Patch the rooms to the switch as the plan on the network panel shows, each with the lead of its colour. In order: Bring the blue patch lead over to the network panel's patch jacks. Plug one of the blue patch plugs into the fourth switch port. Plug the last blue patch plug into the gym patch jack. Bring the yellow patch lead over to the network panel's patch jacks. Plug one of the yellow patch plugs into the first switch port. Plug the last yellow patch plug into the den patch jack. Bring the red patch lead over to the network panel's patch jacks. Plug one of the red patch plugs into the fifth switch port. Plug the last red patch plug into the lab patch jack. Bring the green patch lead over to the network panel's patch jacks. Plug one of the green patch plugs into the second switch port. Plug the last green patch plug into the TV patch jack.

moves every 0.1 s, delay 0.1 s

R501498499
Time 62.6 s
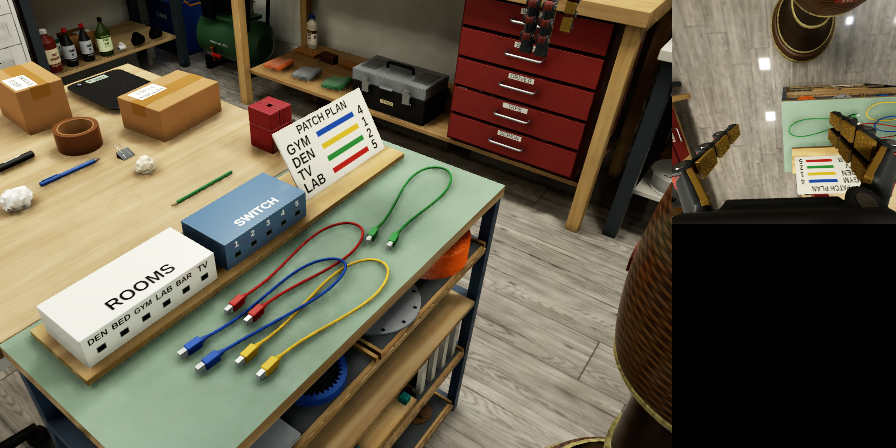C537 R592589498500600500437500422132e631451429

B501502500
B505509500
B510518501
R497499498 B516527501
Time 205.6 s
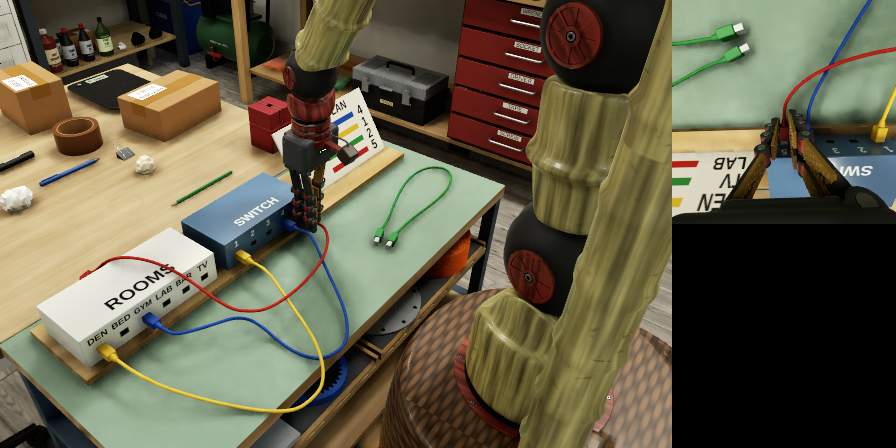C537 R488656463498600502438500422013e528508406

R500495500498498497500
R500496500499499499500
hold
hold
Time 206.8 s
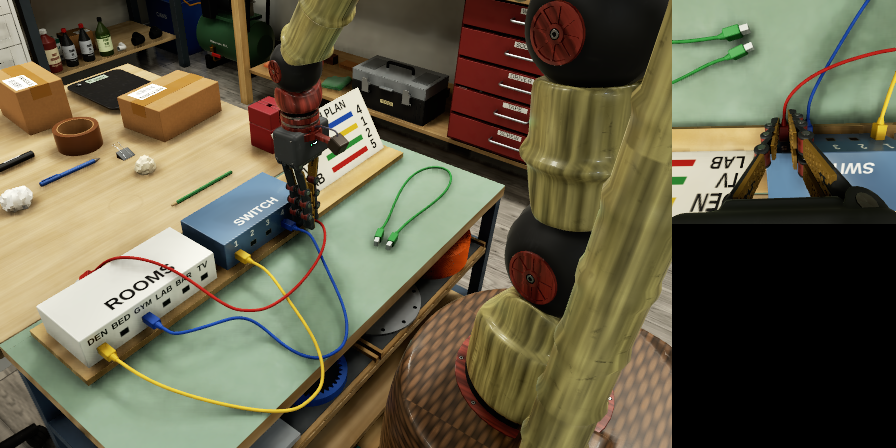C537 R487656464504600497439500421013e525510409

R497496503499497498500
R498496503502497502500
R498498502505499507500
R498498501507501509500
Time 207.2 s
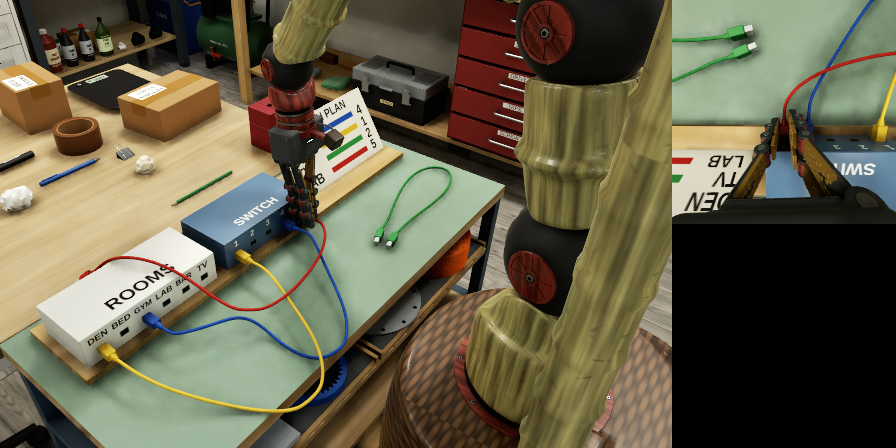C537 R486656465508600495442500419013e523511410

R498498501505504506500
R497497501502505502500
R497496501499502499500
R497495502498499498500
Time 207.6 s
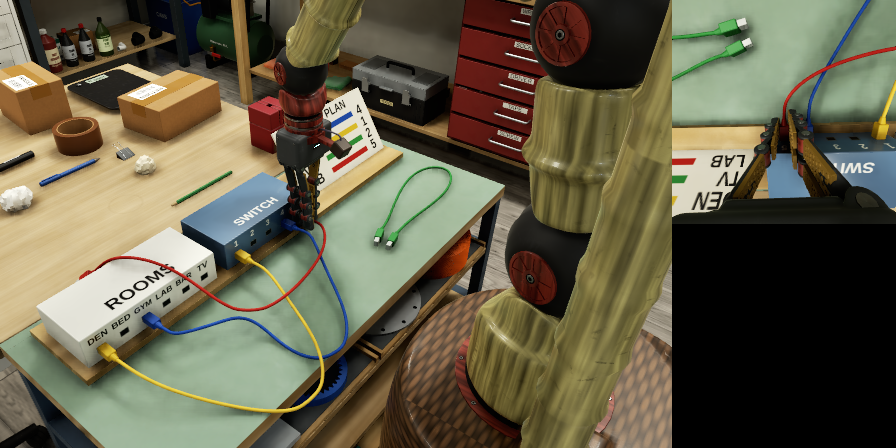C537 R486656464501600499439500421013e526509408

R497495502499498498500
hold
hold
R498496501
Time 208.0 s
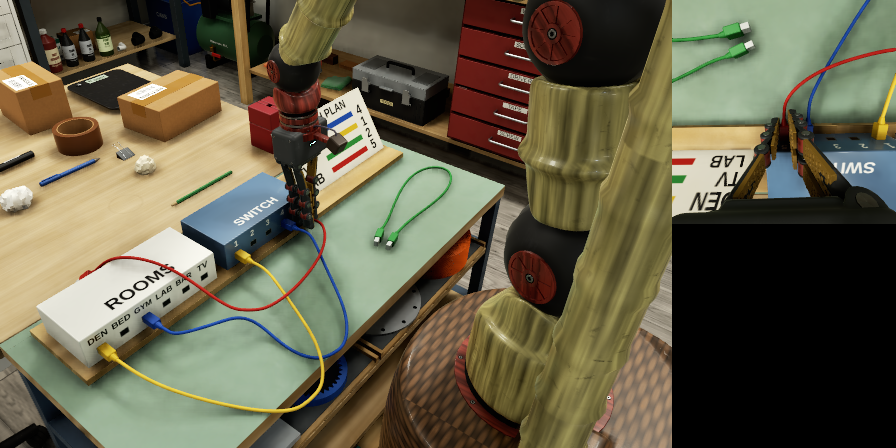C537 R486656465505600497440500420013e524510409

R499497500
R500497499
R501497499501500501510
R501496499500500501509
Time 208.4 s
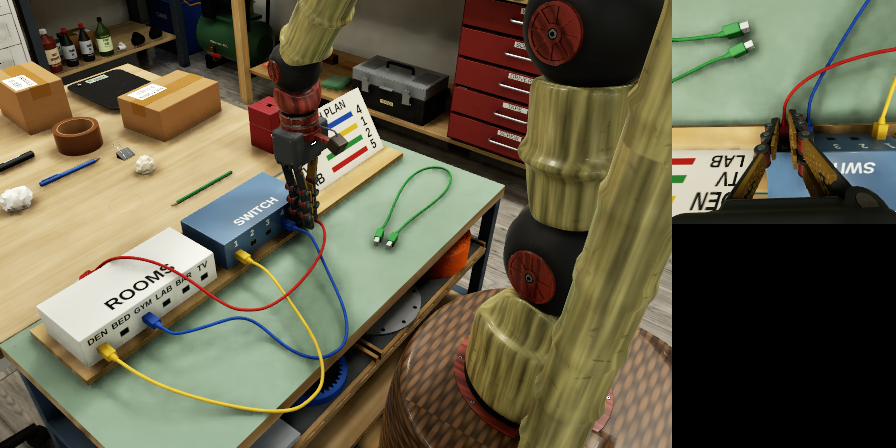C537 R486656465504600497440500420013e525510409

hold
hold
hold
R501500498
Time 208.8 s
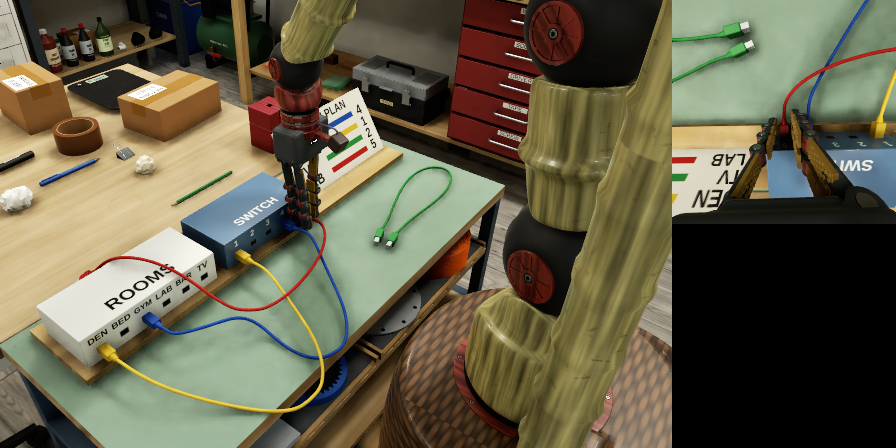C537 R486655465503600497440500420022e525509409

hold
hold
hold
R501491499
R501482499
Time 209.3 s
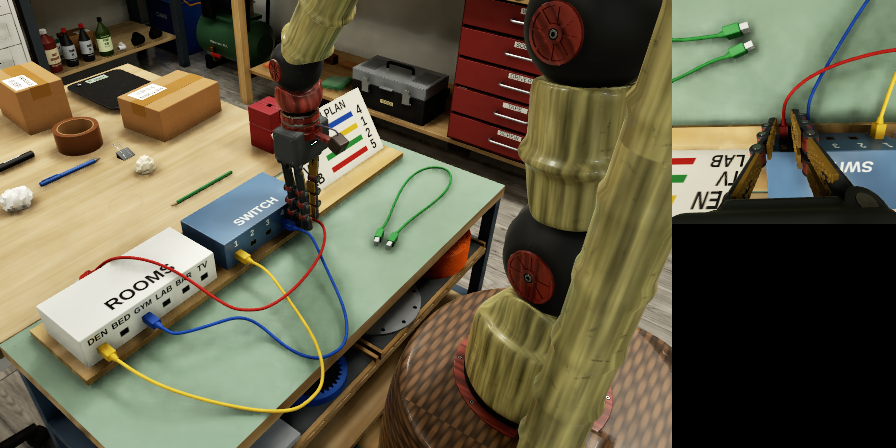C537 R486655464503600497440500420022e525509408

R501468498501500501500
R500460496501500501524
R491457492501499500500
R479462489500497499540
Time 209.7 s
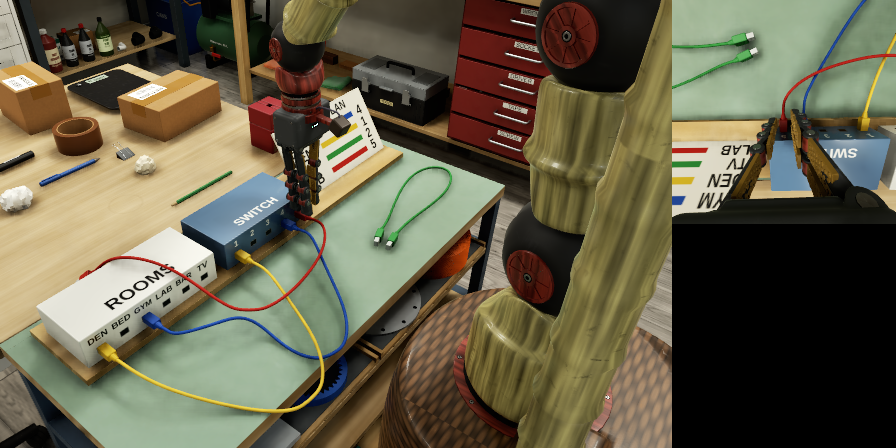C537 R487645464502600498440500420022e529504403

R464472484498495498540
R454482481497494497540
R448491478497493497540
R447496476498493497536
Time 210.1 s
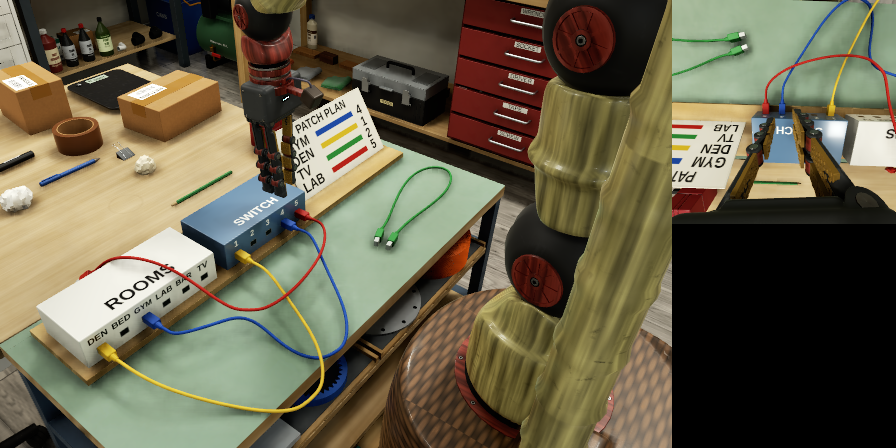C537 R471632457506600497446501416037e523502397

R447498476498493497500
R448498476498493498500
R447499477498493498500
R447499477498493498500
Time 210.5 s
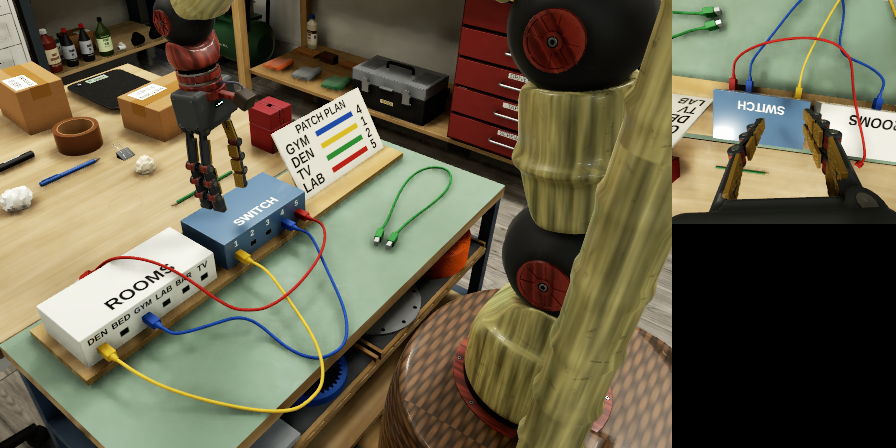C537 R452632448511599495453501412068e513505397

R447500477498493497500
R448500478498493497500
R449501478498493497500
R452503479498494498500
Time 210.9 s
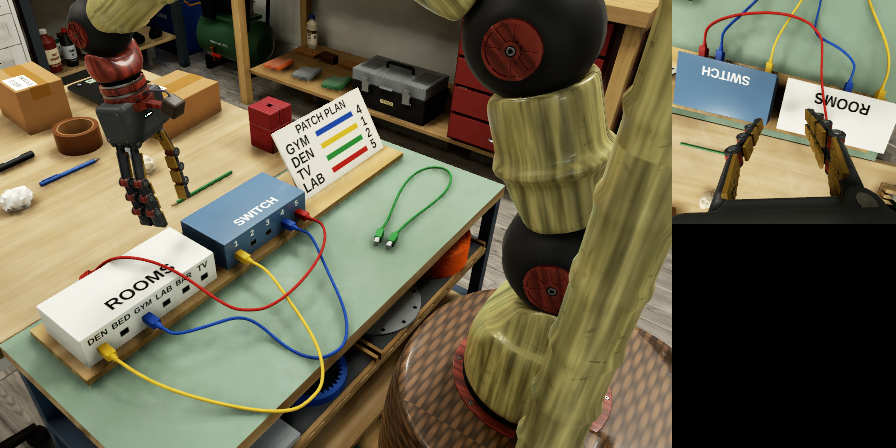C537 R430632438517598495463501407068e498513396

R456509481498494498500
R460515483499494498500
R464519484499495499500
R468519485499496499500
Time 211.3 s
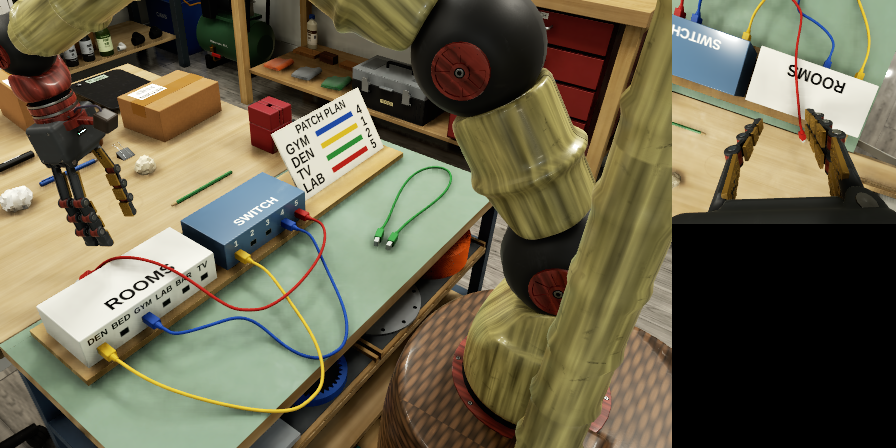C537 R408637429522597494472501404068e479527395

R477514490499497499500
R486509493
R494502498500499501500
hold
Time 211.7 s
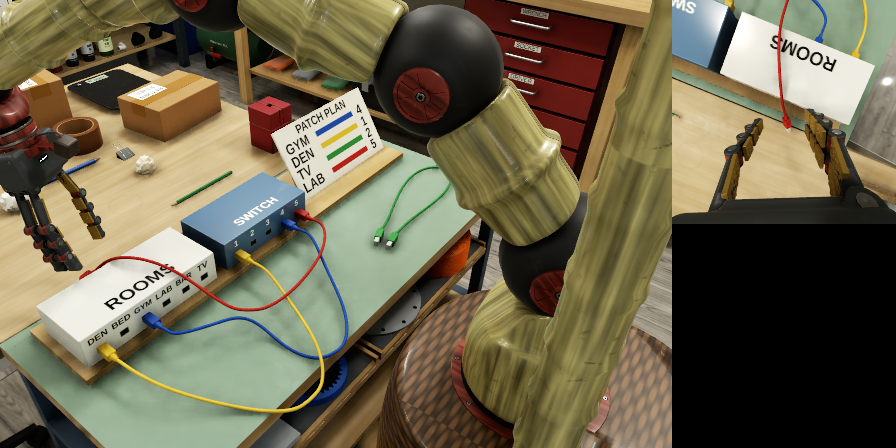C537 R399643425524597494476500403068e473534395

R502498500
hold
R501499500
hold
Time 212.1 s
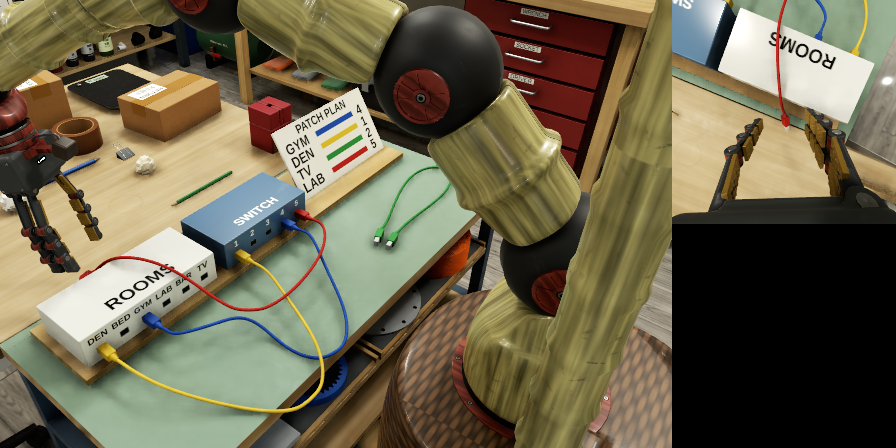C537 R399643425524597494476500403068e473534394

hold
R502498501
hold
hold
hold
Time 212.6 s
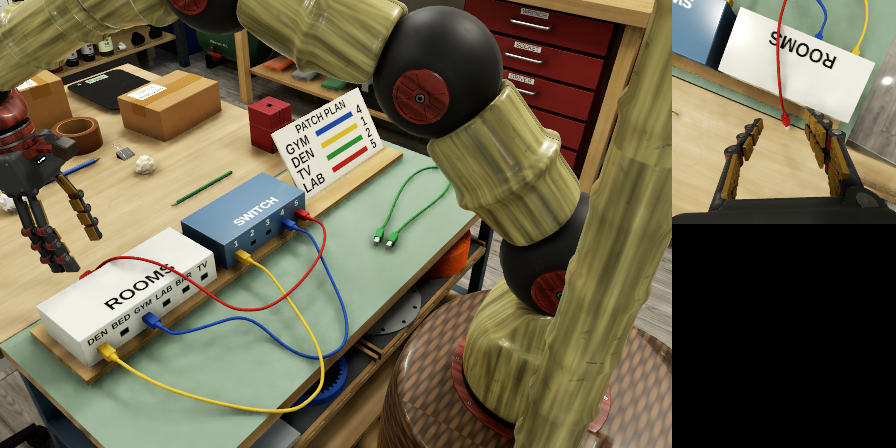C537 R399643425524597494476500403068e473534394

R502496502496505502488
R503493504490511503469
R505492508482519503500
R506495510475525502465
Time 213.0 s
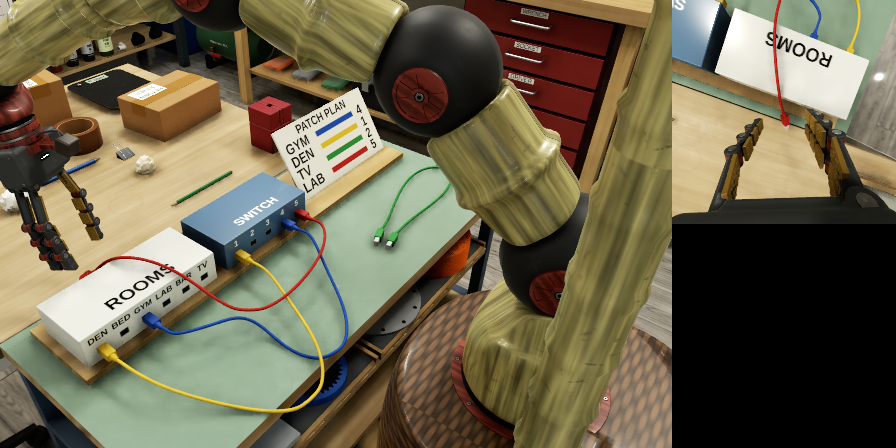C537 R399642426521597487469494405068e474534397

R506502512470527497500
R505507510469525493500
R504510507475519492500
R504506503482512494500
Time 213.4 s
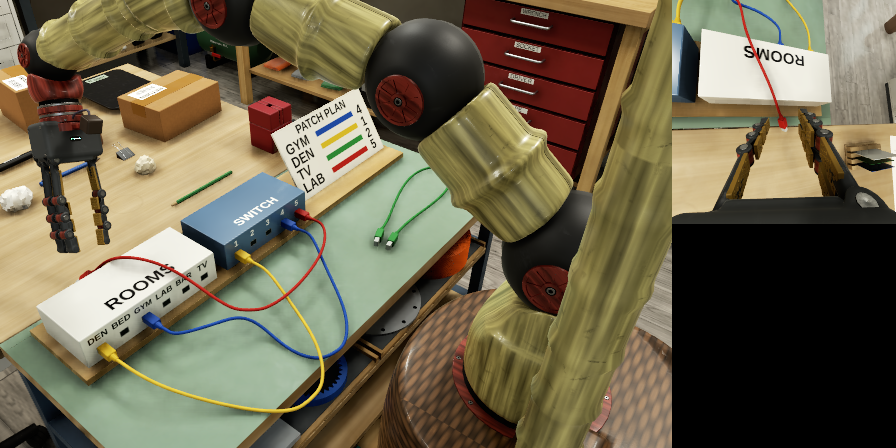C537 R401643430513584447439464430043e475547415

R503500500491506497500
R503499500
hold
hold
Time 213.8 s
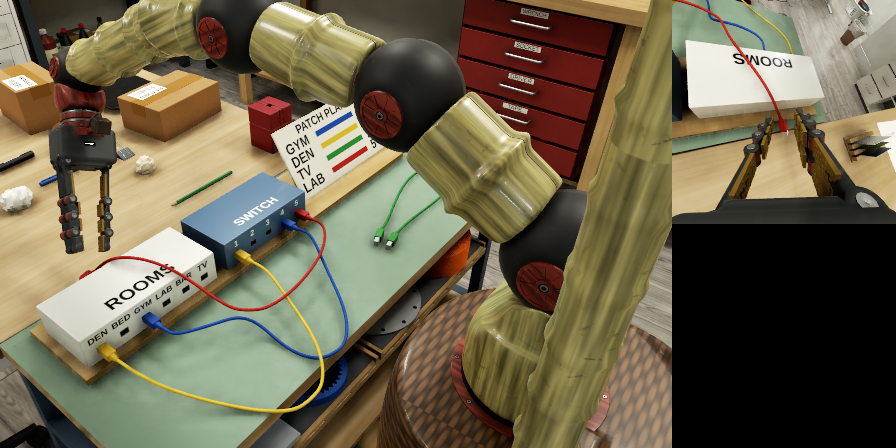C537 R401644431511573433429458443033e474556421

hold
hold
R502501498500499502500
R502504497500498504497
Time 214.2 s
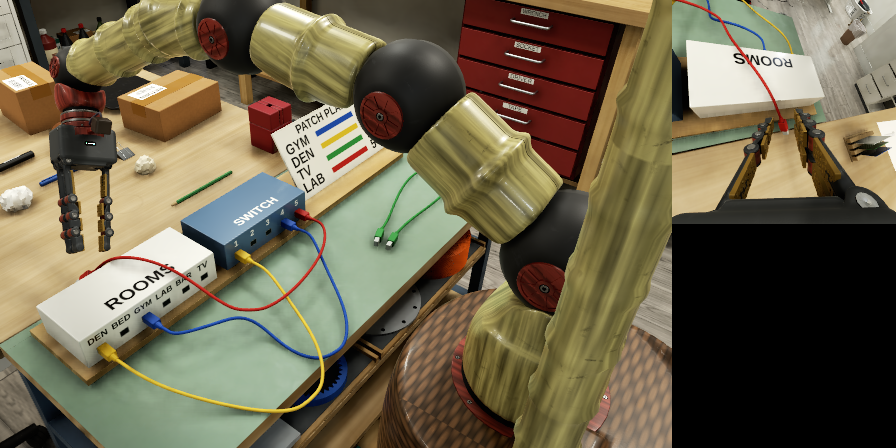C537 R401645431511573433429458443033e474556421

R502509495499497507500
R502513494499496510496
R503515492499495509500
R502513491500496507500
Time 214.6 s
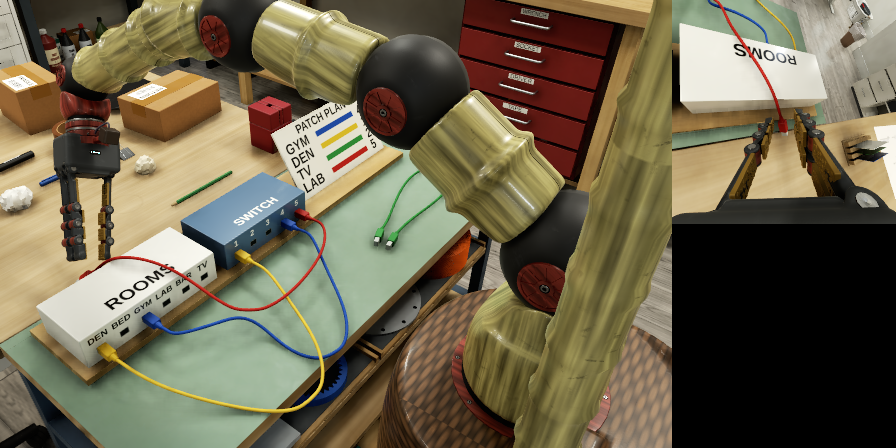C537 R401649430507573432435452441030e475555421

R501511491500498504500
R501508492
R503505493500500501500
R502503495
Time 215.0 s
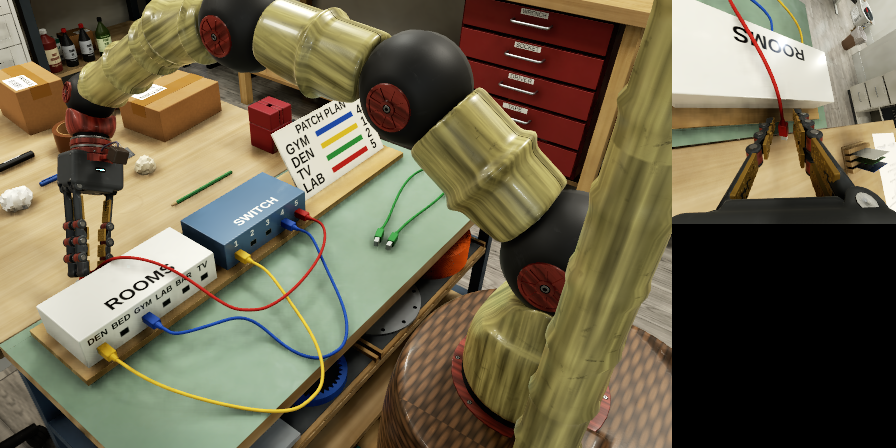C537 R401654426505573432441447439029e475555420

hold
hold
hold
R502498500500500500471
hold
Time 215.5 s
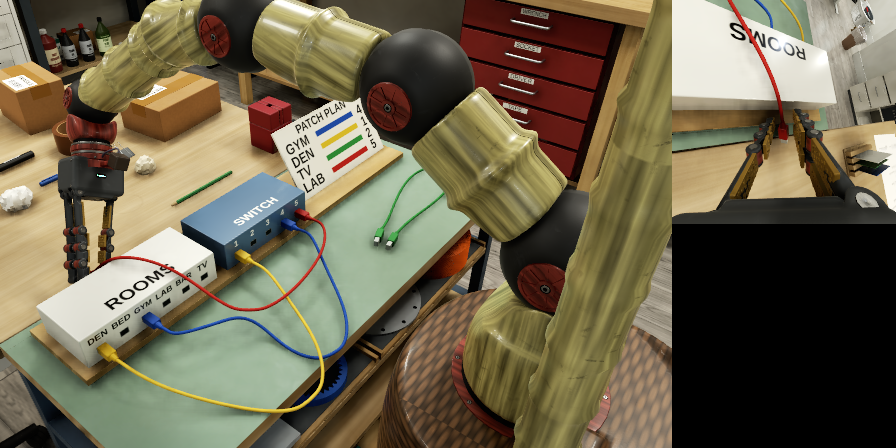C537 R401655425504573432441447439029e475554419

hold
hold
hold
hold
hold
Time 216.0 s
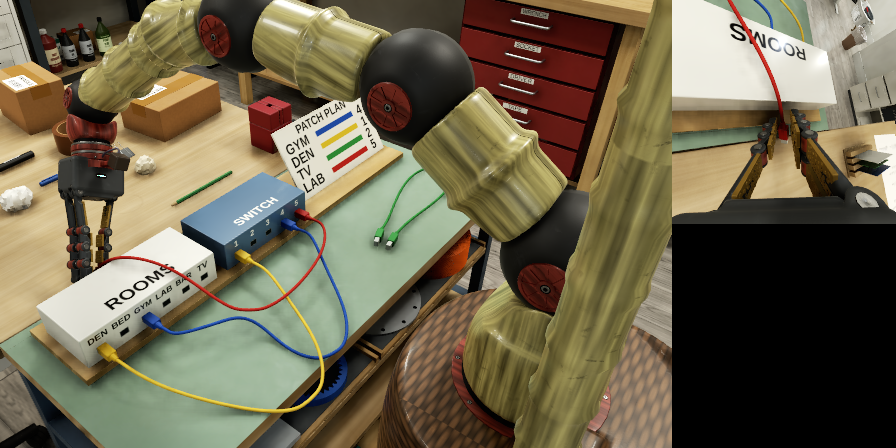C537 R401655425504573432441447439016e475554419

hold
hold
hold
hold
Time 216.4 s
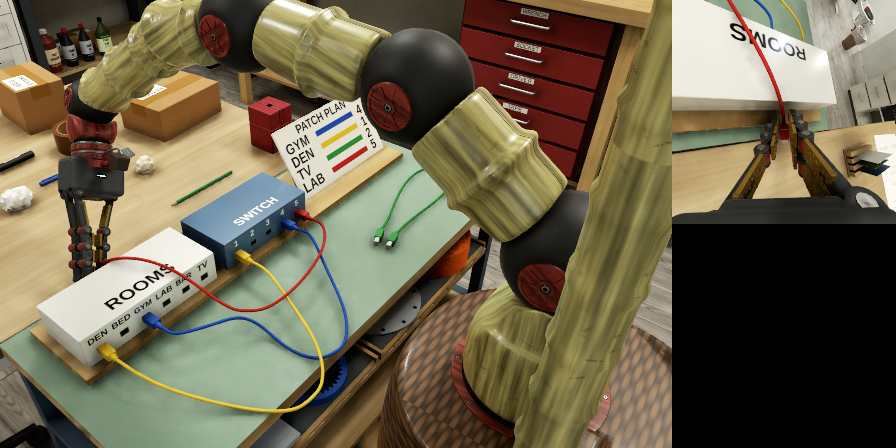C537 R401655425504573432441447439014e475554419

hold
R502491500501499501500
R503483499503496501500
R504470499506493502500
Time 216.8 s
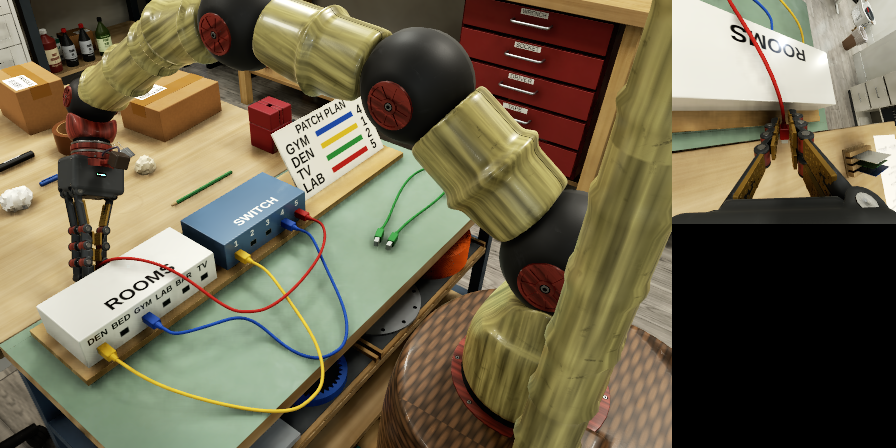C537 R402654425504574433442447438013e475554419

R508462496509489503500
R517462492514484506500
R529470487517480507500
R539482484519479509500
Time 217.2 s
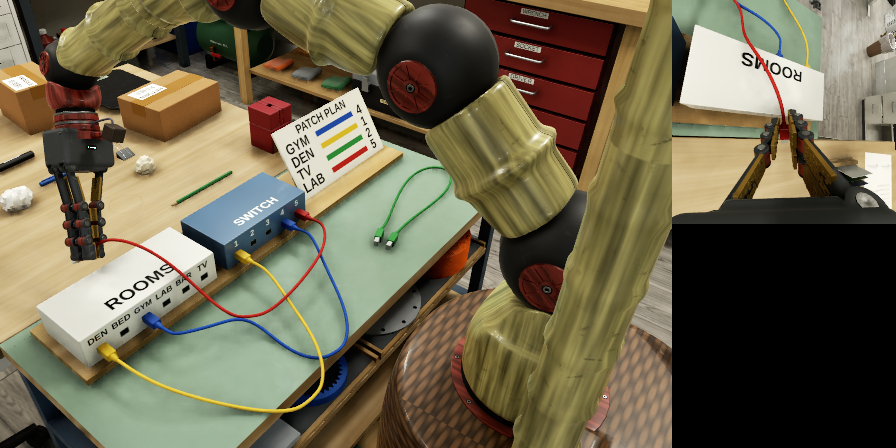C537 R408640422510586449462457419013e482533408

R543490482520479511500
R547495480519479512500
R549496480518480512500
R551499480516482512500
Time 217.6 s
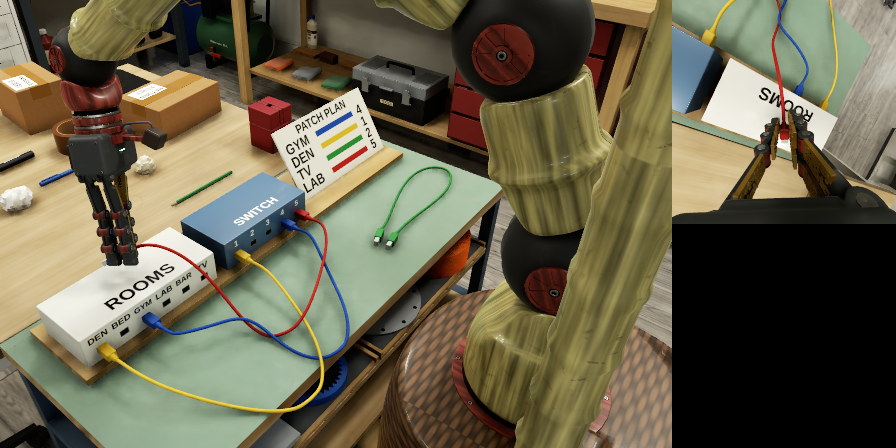C537 R427638414505597477494477403013e500511391

R552502480515484513500
R551507481513486512500
R545515484509489510500
R534522489506493507500
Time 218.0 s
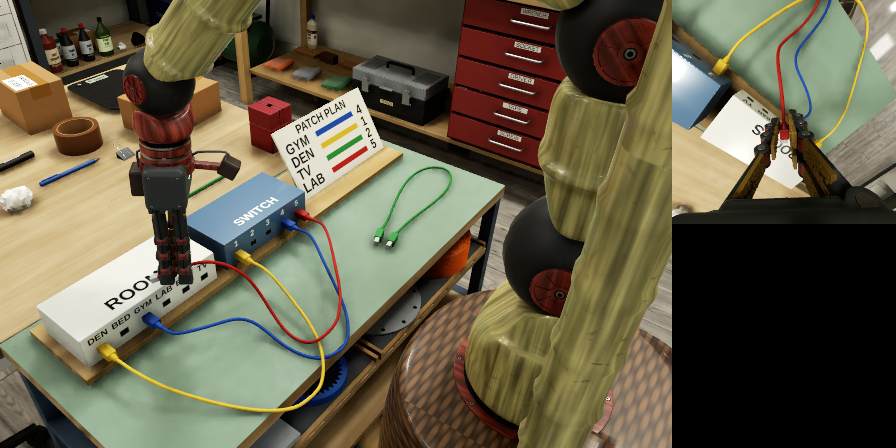C537 R445640407491599494514495401013e518501380

R517526497503496504500
R504524502
R498518505
R498510504
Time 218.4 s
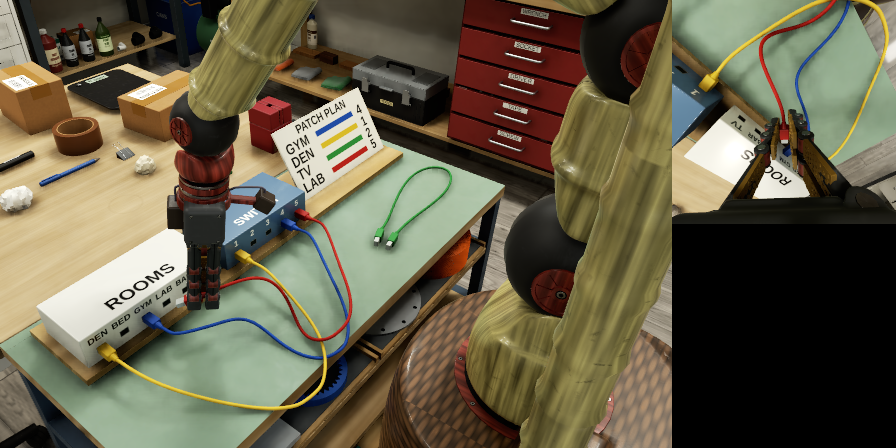C537 R451651406487599497519500402013e521502379

hold
R502499500
hold
hold
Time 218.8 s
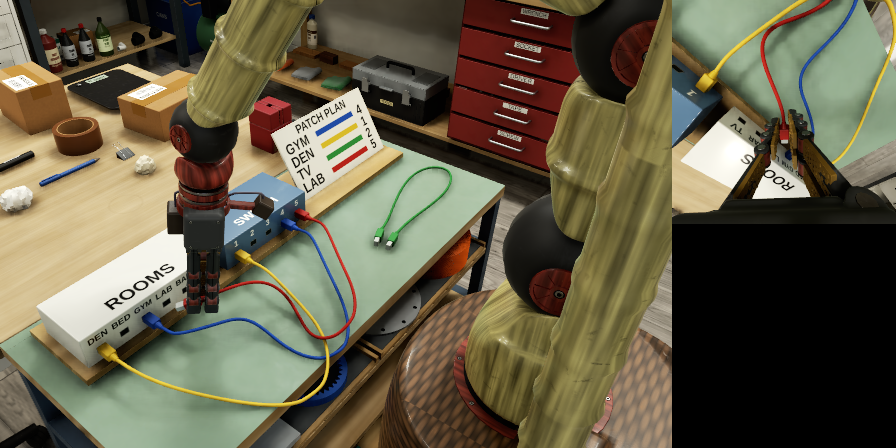C537 R450652407486599497519500402013e519503380

R499499499500505501500
R499500497500510503500
R498501494500519505500
R497502493500526507500
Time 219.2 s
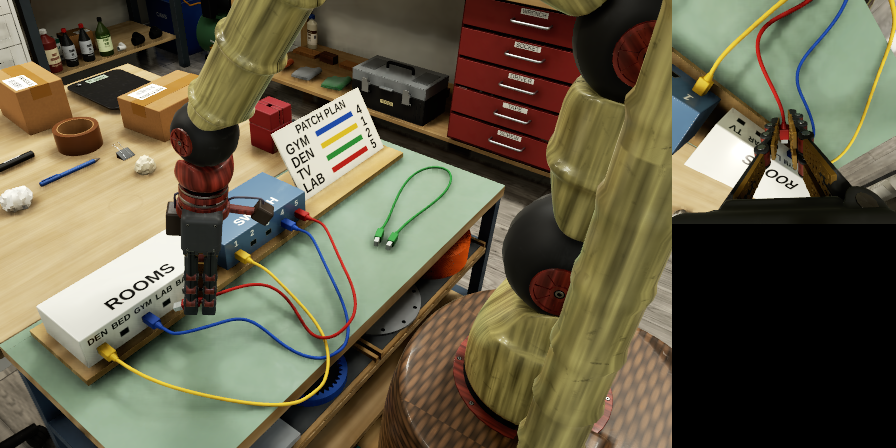C537 R449653406484599499510500400013e519503379

R496501493501528508500
R496501493501526507500
R497501494501524506500
R497502494502522506500
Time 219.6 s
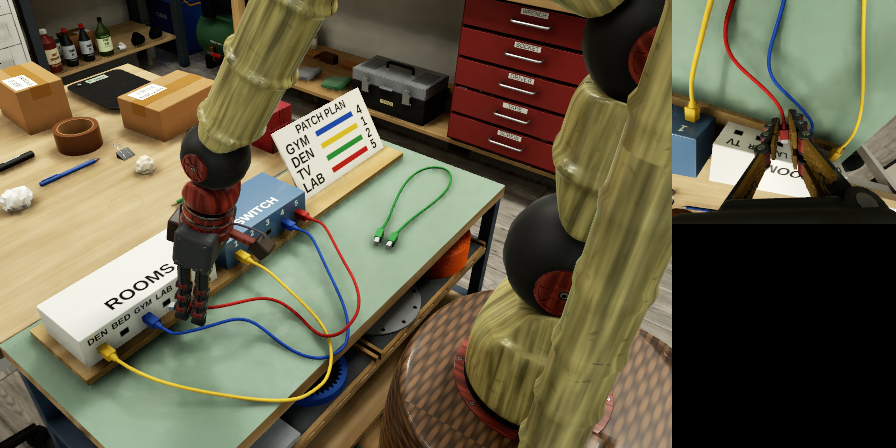C537 R447654403475597508472501404013e521502376

R498501494502521506500
R498500494502520505500
R499499496502517504500
R499500498502513503500
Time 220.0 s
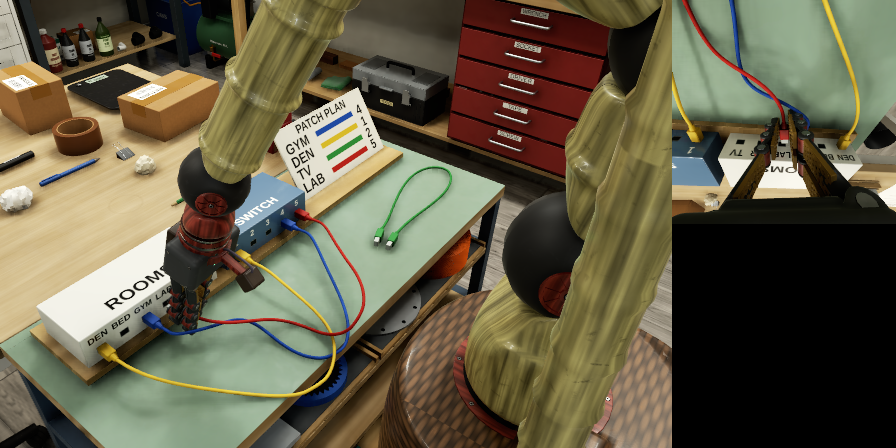C537 R446656401472594518446500416013e523504372

R500500499501508502500
hold
hold
hold
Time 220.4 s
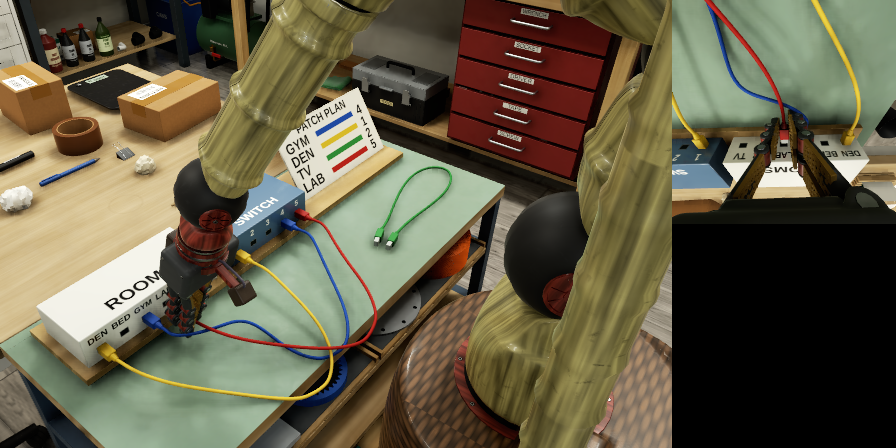C537 R446656400472594522438500421013e527509369

hold
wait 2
R500499502
R499499503
R497500505
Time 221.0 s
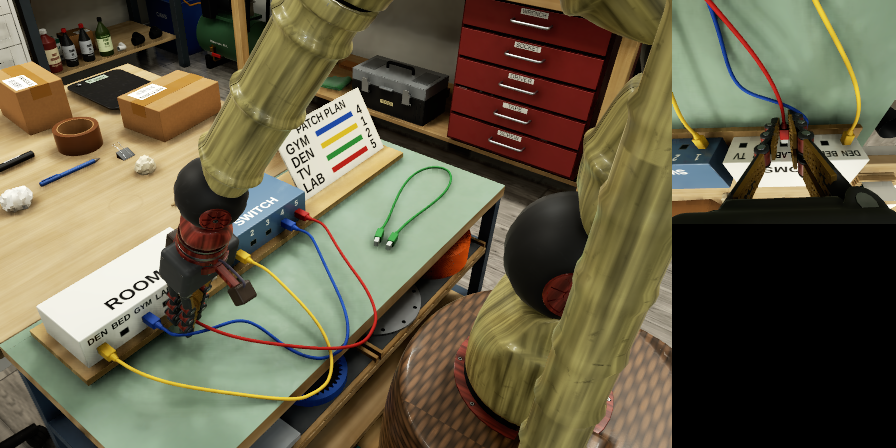C537 R446656401472594522438500421013e527509369

R495500506
R495500506
R496498505
R499498503
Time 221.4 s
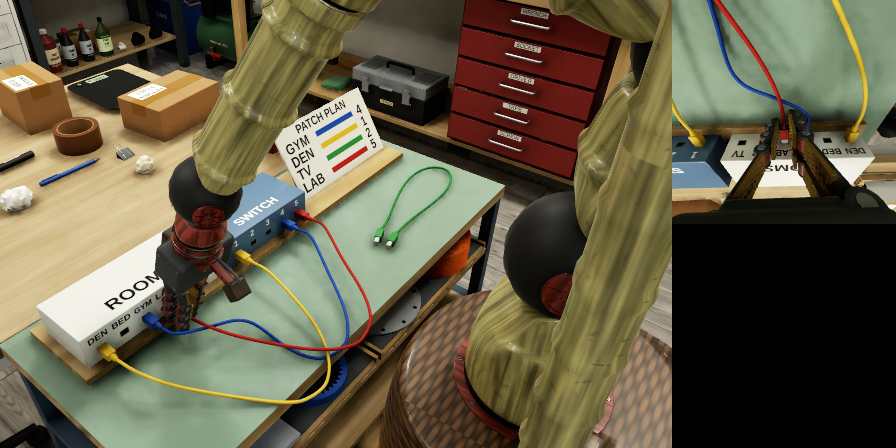C537 R443657403472594522438500421013e524509370

hold
R500498501
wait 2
R499498502
R498498503
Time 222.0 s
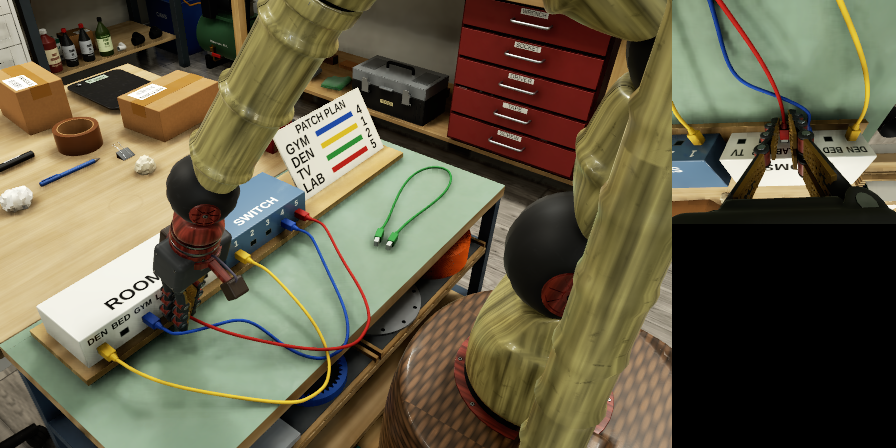C537 R443657403472594522438500421013e523509371

R496498505
R495498506
R495498506
R494498506500500500500
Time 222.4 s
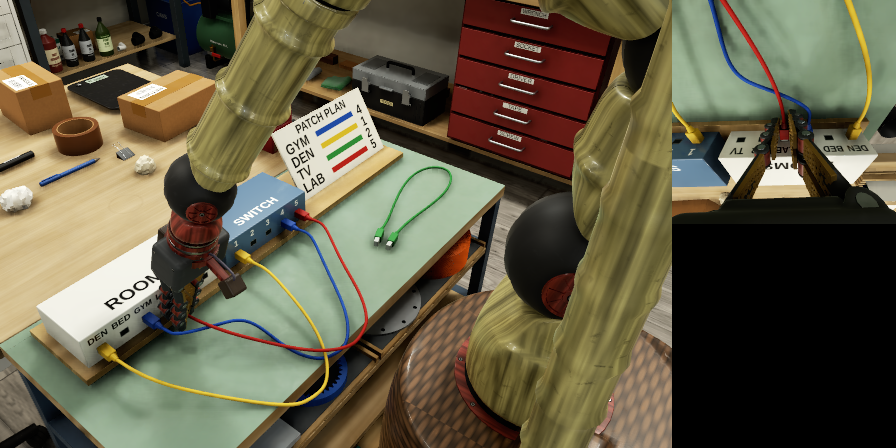C537 R442657404473594522439500421013e522509371

R495496506498500498500
R496496506497499496500
R496496506499498498500
R497497505502498502500
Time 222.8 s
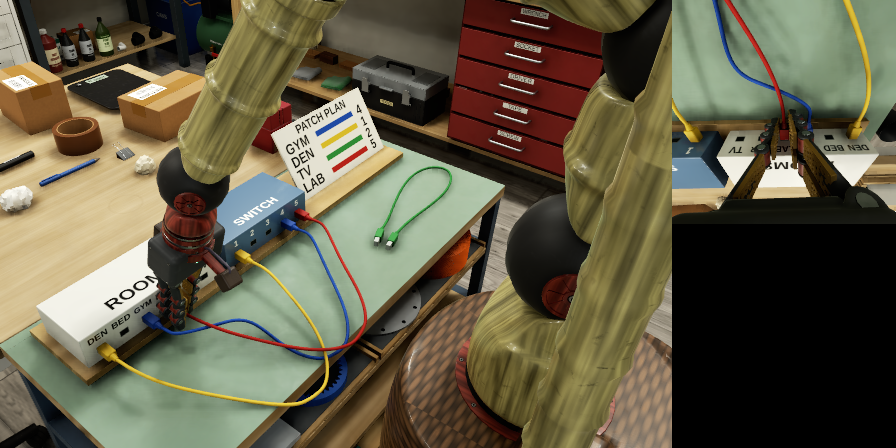C537 R441657404476595518440500420013e518507374

R498499504505500507500
R498500503506502509500
R498499502504504506500
R498497501501505502500
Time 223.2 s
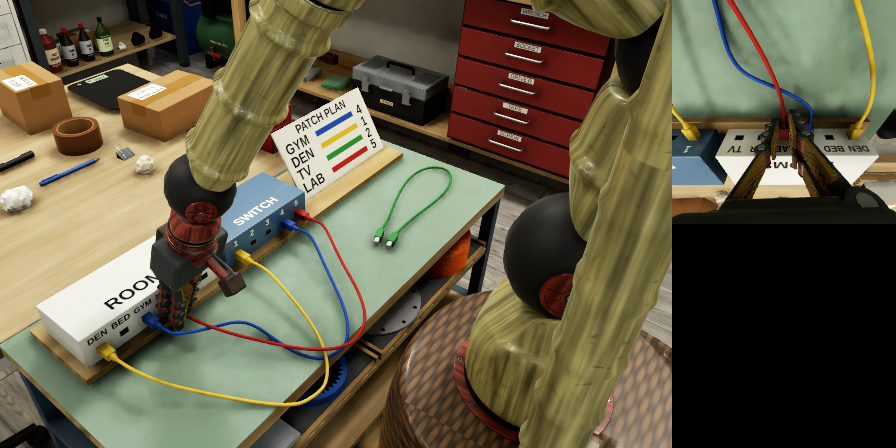C537 R441657405470593523441501420013e522510372

R498496502499503499500e500503499
R499496503498500498500
hold
R499497503500500500500
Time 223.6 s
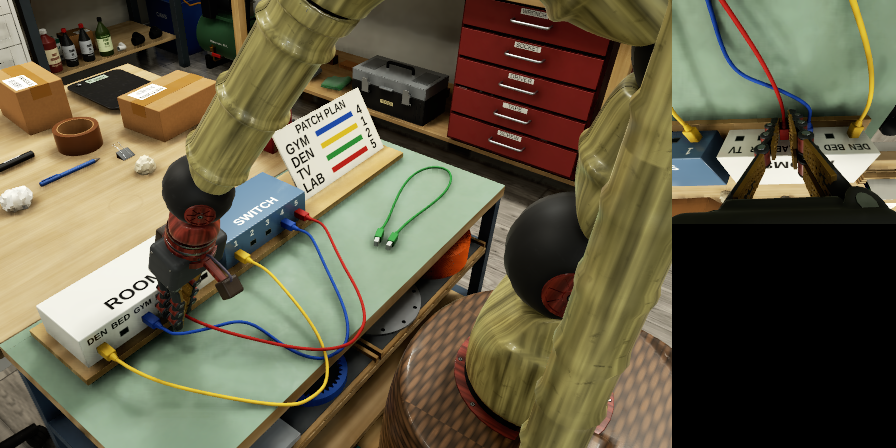C537 R441657405472593522439500421013e523511371

R499497503
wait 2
R500497502
hold
R501497501
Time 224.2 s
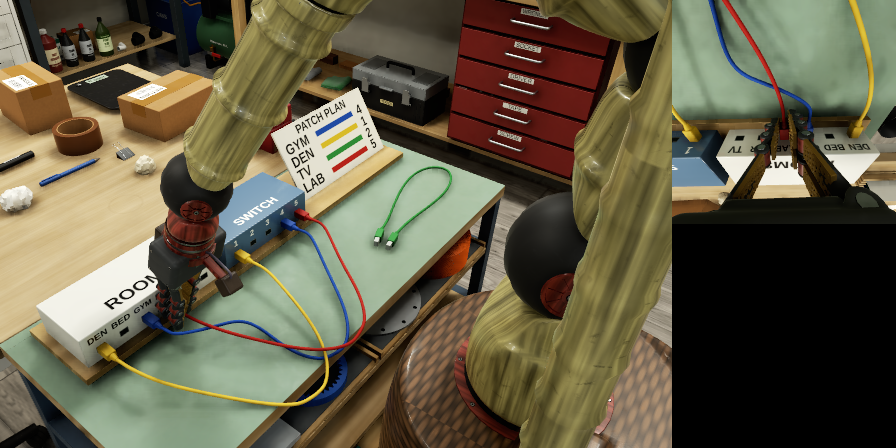C537 R441657405473594521439500421013e522510372

R502497500500501500510
R502497500500501500509
hold
hold
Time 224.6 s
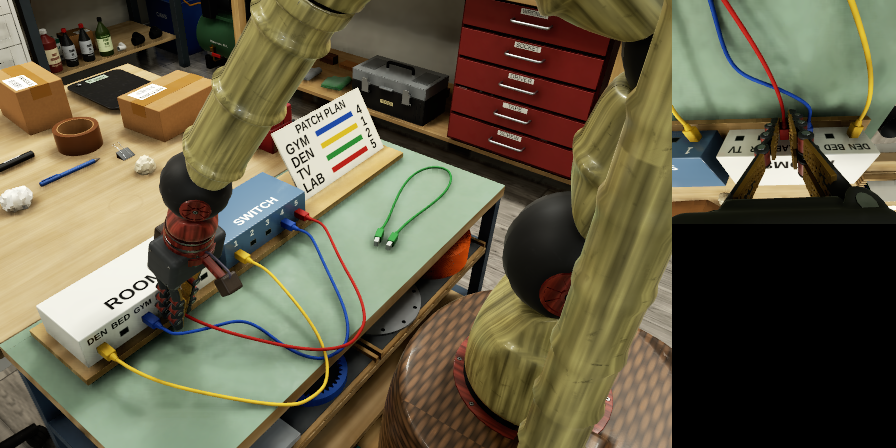C537 R441657405473594521439500421013e522510372

hold
hold
hold
hold
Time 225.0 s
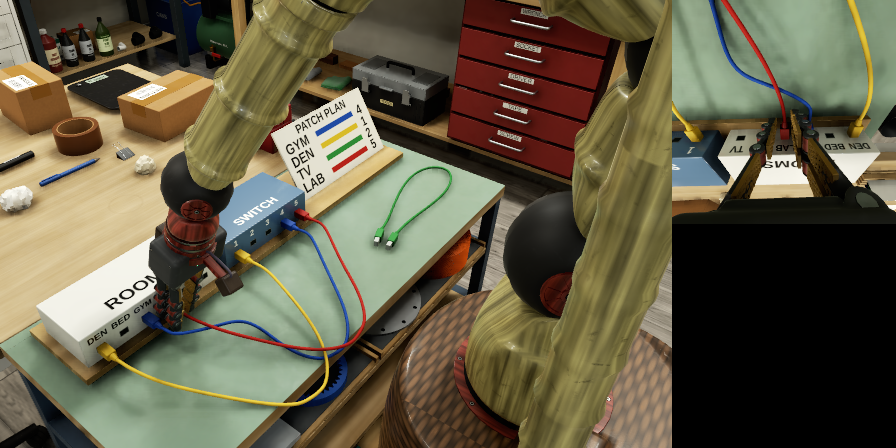C537 R441657405473594522438500421023e523510371

R501491500499500499500
R502482500497500497500
R503468500495500494500
R507461501494500492500
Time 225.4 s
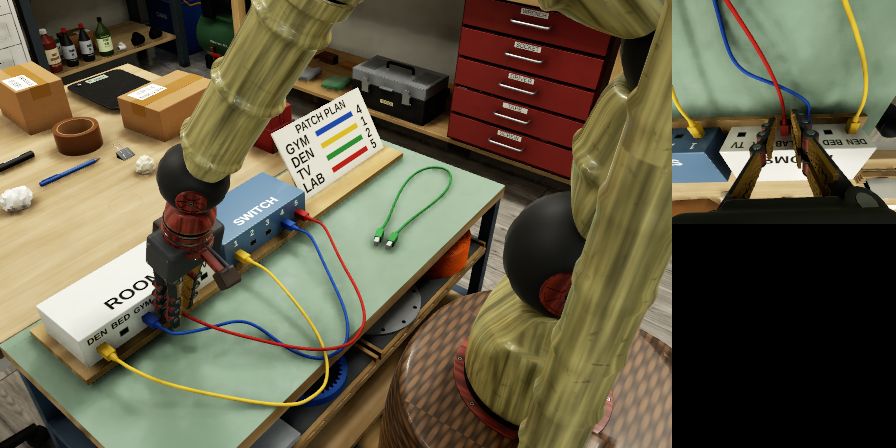C537 R441653405474595520438500421023e523508372

R513462507493499492500
R522471516494499493503
R532485528496499494500
R539496537498499496500
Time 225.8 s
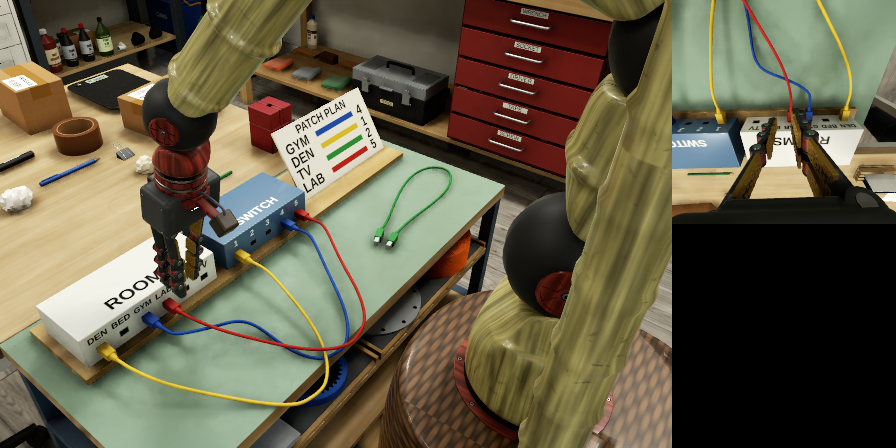C537 R446640408484598512439500421023e527500373

R543502542498499497500
R544503543
R545503543499499498500
R545503543
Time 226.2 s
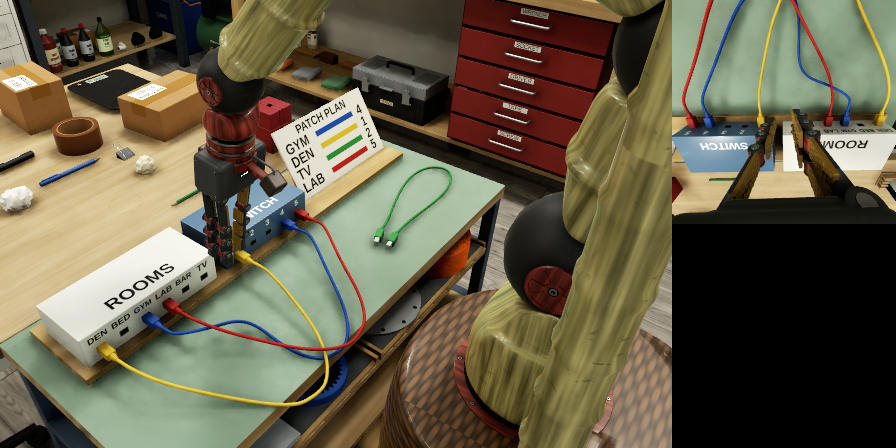C537 R462640424488599508440499420026e533498377

R545503544500499498500
R545503543500499498500
R545503543500499497500
R545504543500499497500
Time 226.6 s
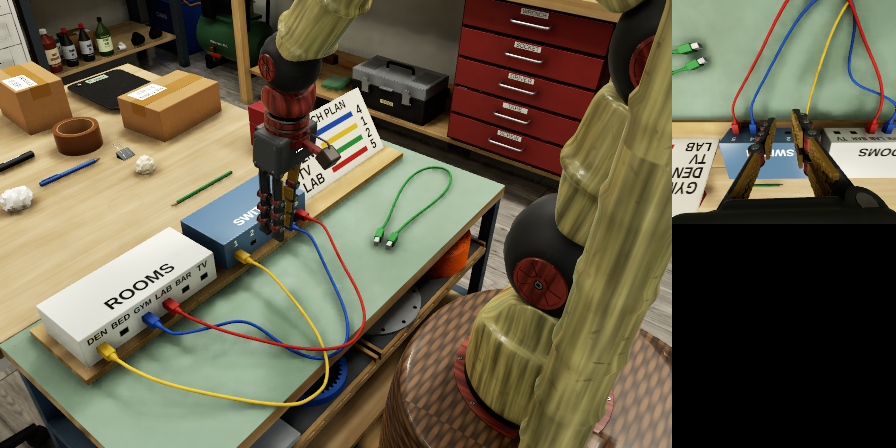C537 R479641441489599506442499419026e537499384

R545504543500499497500
R544503544500499498500
R545503543500498497500
R545504543
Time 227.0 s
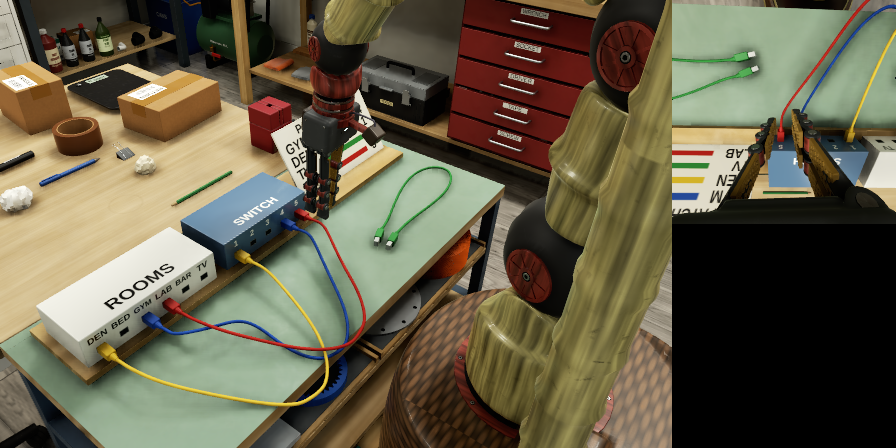C537 R496643459491600504443499418026e540500393

R544504542500499497500
R544504542500499497500
R544503543500499497500
R544503542500499498500
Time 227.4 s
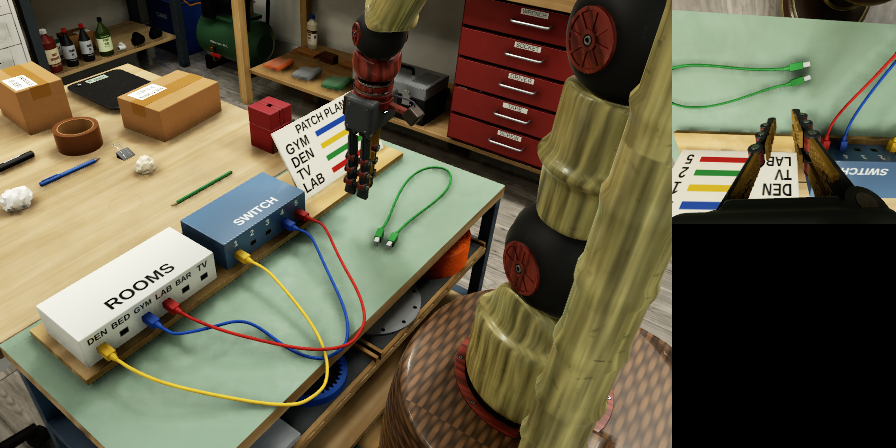C537 R516645479494600503445499416026e545505407

R544503541500499498500
R543504540500499497500
R540503538500499497500
R537502536500499497500
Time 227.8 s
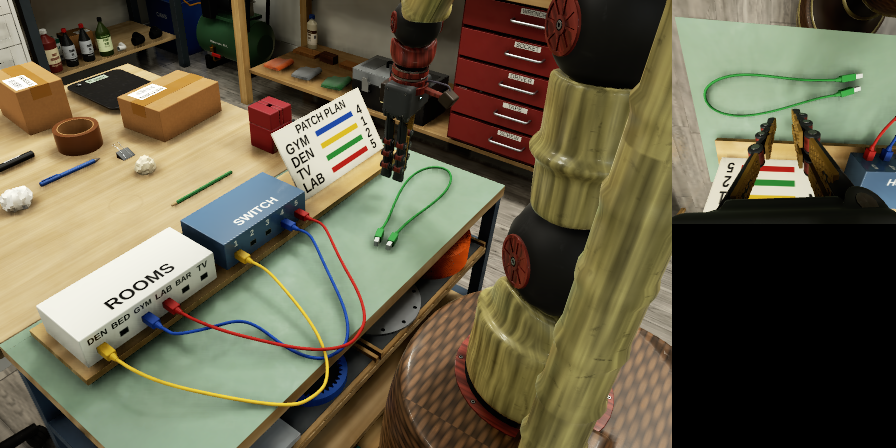C537 R531647494496600501446499416026e549509416

R536502534
R535502534501499498500
R534502532500499498500
R531501530500499498500
